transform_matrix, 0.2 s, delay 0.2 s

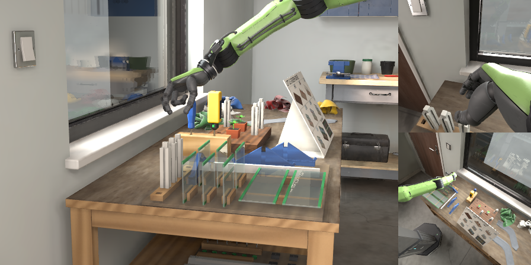R 303 -787 219, 55 14 -82, 25 -97 0, 34, tips 15 22 124, 24 71 125, 6 71 125, -10 40 66. Base. Camera 1600 9 451, -86 -48 -19, -49 87 0
matrix: 0.796 0.246 0.554 0.303 0.201 -0.969 0.141 -0.787 0.571 -0.001 -0.821 0.219; gripper: 0.034; thumb: 0.015 0.022 0.124; index: 0.024 0.071 0.125; middle: 0.006 0.071 0.125; ring: -0.010 0.040 0.066
base: 0.000 0.000 0.000

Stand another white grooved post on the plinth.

matrix: 0.796 0.246 0.553 0.304 0.200 -0.969 0.144 -0.788 0.571 -0.004 -0.821 0.173; gripper: 0.033; thumb: 0.014 0.023 0.124; index: 0.024 0.070 0.125
